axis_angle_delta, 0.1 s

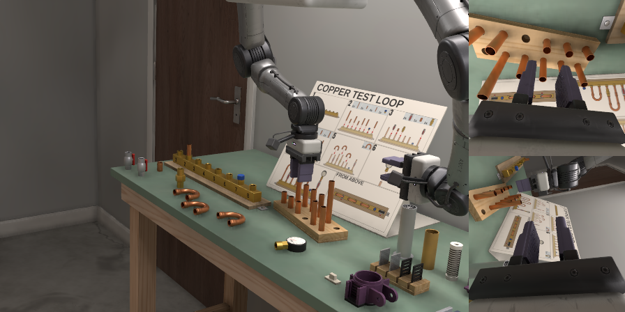R 104 -245 233, 0 100 -1, 0 1 100, 27. L 127 67 130, 0 1 -100, 22 98 1, 30. Base. Camera -902 -1077 586, 56 79 -26, 82 -57 5

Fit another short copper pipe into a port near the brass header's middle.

right position: 0.0 0.0 0.0
left position: 0.0 0.0 -2.4; rotation: -0.64 -0.67 -0.36 0.1
base: 0.0 0.0 0.0
